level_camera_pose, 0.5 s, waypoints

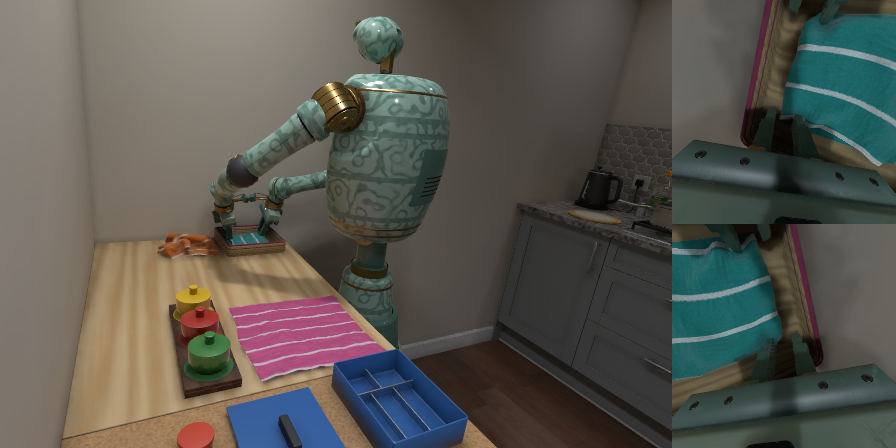R -246 504 1521, -35 91 22, -41 -36 84, 24. L -360 508 1455, 2 91 41, 48 35 -80, 24. Base. Camera 537, 3 28 96, 99 -10 0
R438626630465591522459464584024 L410627614502591541548535420024 B500500500

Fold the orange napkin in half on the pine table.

R441613627467593518457468585029 L411614610505593537549530418027
